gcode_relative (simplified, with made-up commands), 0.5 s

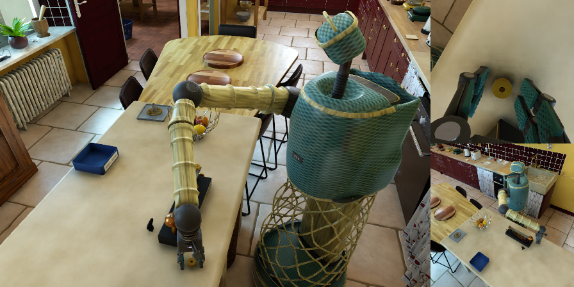R 762 133 24, 0 0 -100, 92 -38 0, 53. Base. Camera 990 737 1037, -38 -70 -61, -88 48 0

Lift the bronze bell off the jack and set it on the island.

G91 G1 X-0.2 Y0.0 Z2.4 A0.0 B0.0 C0.0 S76.1
